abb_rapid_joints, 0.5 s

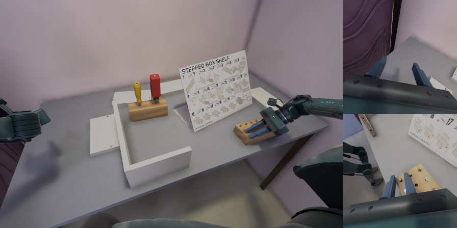R joints 62 77 -99 56 -25 70 -119, 399 -513 64, 24 66 -71, 94 -33 0, 23. L joints 99 32 -129 85 -147 61 113, 664 289 177, 76 39 -53, 45 -89 0, 70. Torso joints 404. Base. Head -22 42. Camera 107 -31 578, 69 -28 -67, -37 -93 0
T_ROB_R: MoveAbsJ [62.0,76.8,-99.3,56.4,-25.1,70.1,-118.5], vmax, fine, tool0;
T_ROB_R: g_MoveTo 22.7;
T_ROB_L: MoveAbsJ [98.5,32.2,-128.5,85.3,-147.0,61.4,112.5], vmax, fine, tool0;
T_ROB_L: g_MoveTo 69.8;
Set_torso [403.9];
Set_base [0.0,0.0,0.0];
Set_head [-21.9,42.0];

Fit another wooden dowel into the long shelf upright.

T_ROB_R: MoveAbsJ [61.9,76.8,-99.3,56.4,-25.0,70.0,-118.6], vmax, fine, tool0;
T_ROB_R: g_MoveTo 0.0;
Set_base [0.0,0.1,0.0];
